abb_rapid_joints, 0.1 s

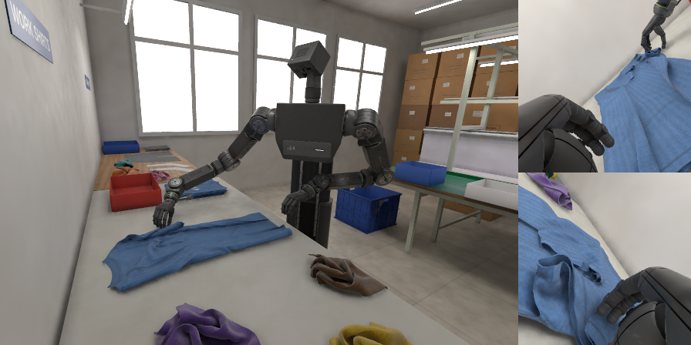R joints -28 39 31 74 113 -47 -86, 341 -542 23, 36 9 -93, 90 23 38, 40, tips 12 13 104, 18 65 105, 4 66 105, -11 66 102, -24 67 92. L joints -42 24 -60 128 -61 -31 42, 132 -62 82, 32 -27 -91, -69 59 -42, 29, tips 12 -18 105, 17 -60 106, 3 -61 105, -11 -61 102, -23 -63 92. Torso joints 811. Base. Camera 1142 157 514, -92 -32 -24, -34 94 3
T_ROB_R: MoveAbsJ [-28.0,39.1,30.6,73.9,113.0,-47.0,-85.8], vmax, fine, tool0;
T_ROB_R: g_MoveTo 39.7;
T_ROB_R: Set_thumb [12.4,13.4,104.4];
T_ROB_R: Set_index [17.7,65.5,105.3];
T_ROB_R: Set_middle [3.5,65.9,105.2];
T_ROB_R: Set_ring [-10.8,65.7,101.7];
T_ROB_R: Set_little [-23.6,67.3,92.0];
T_ROB_L: MoveAbsJ [-41.8,24.3,-59.5,127.7,-61.2,-31.1,42.1], vmax, fine, tool0;
T_ROB_L: g_MoveTo 29.5;
T_ROB_L: Set_thumb [12.4,-18.4,104.7];
T_ROB_L: Set_index [17.4,-60.3,105.6];
T_ROB_L: Set_middle [3.5,-60.6,105.4];
T_ROB_L: Set_ring [-10.6,-61.1,102.3];
T_ROB_L: Set_little [-23.3,-62.6,91.7];
Set_torso [811.5];
Set_base [0.0,0.0,0.0];

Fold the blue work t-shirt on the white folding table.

T_ROB_R: MoveAbsJ [-26.3,39.7,28.9,73.8,112.1,-45.8,-84.5], vmax, fine, tool0;
T_ROB_R: g_MoveTo 39.8;
T_ROB_R: Set_thumb [12.6,13.9,104.5];
T_ROB_R: Set_middle [3.6,65.4,105.1];
T_ROB_R: Set_ring [-10.8,65.9,101.7];
T_ROB_R: Set_little [-23.5,67.5,92.0];
T_ROB_L: Set_thumb [12.5,-18.2,104.7];
T_ROB_L: Set_index [17.4,-60.4,105.6];
T_ROB_L: Set_middle [3.5,-60.7,105.4];
T_ROB_L: Set_ring [-10.6,-61.2,102.2];
T_ROB_L: Set_little [-23.2,-62.8,91.7];
Set_base [0.0,-0.1,0.0];
